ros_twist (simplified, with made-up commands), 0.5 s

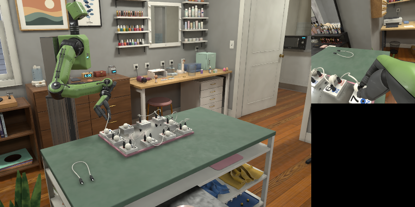R 365 -530 944, 46 -43 -77, -72 -69 -5, 1, tips 13 34 126, 16 55 126, 7 44 66, -10 42 59. Base. Camera 688 -1806 1415, -4 96 -29, 100 4 -2

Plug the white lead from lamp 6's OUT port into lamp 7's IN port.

twist: {linear: {x: 0.002, y: -0.003, z: -0.064}, angular: {x: 0.09, y: -0.05, z: -0.05}}
gripper: {position: 0.000}
thumb: {thumb_x: 0.000, thumb_y: 0.000, thumb_z: 0.000}
index: {index_x: 0.000, index_y: 0.000, index_z: 0.000}
middle: {middle_x: 0.000, middle_y: 0.000, middle_z: 0.000}
ring: {ring_x: 0.000, ring_y: 0.000, ring_z: 0.000}
cmd_vel: {linear: {x: 0.000, y: 0.000}, angular: {z: 0.000}}
